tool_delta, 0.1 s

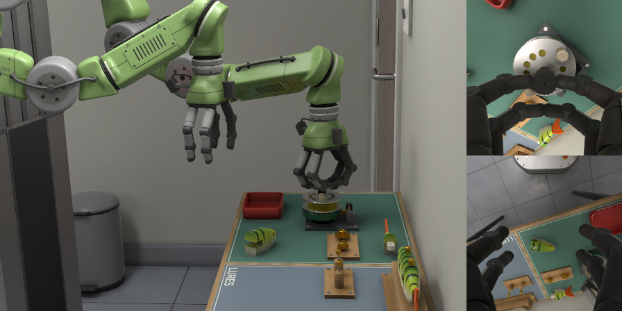R -58 385 1442, 0 100 0, 40 0 92, 85, tips 18 -51 147, 18 51 147, -18 51 147, -18 -51 147. L 176 500 1504, 3 100 -6, 86 0 51, 20, tips 19 18 131, 18 -18 130, -18 -6 127, -18 6 127. Base. Camera 1359, -1 27 96, 100 4 0

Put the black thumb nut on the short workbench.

R500500500500500500501t500499500i500500500m500500500r500500500 L503509500496500440485t499491496i500514493m500507496r500494497 B500500500
